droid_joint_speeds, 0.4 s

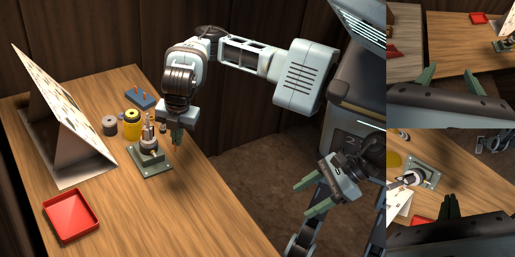R joints -35 70 72 126 -92 103 7, 284 -513 176, 0 0 -100, -19 98 0, 2. L joints 136 5 -102 130 50 -63 -88, 343 -127 226, 45 -55 -70, -78 -63 -1, 68. Torso joints 413. Base. Camera 1080 -54 1078, -65 -34 -68, -49 87 4

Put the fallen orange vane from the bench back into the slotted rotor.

[0.04, -0.05, 0.17, -0.25, 0.01, 0.18, 1.66, 1.00, -0.01, 0.00, -0.01, 0.00, -0.02, 0.00, 0.01, 0.38, 0.004, 0.000, 0.000, 0.000]
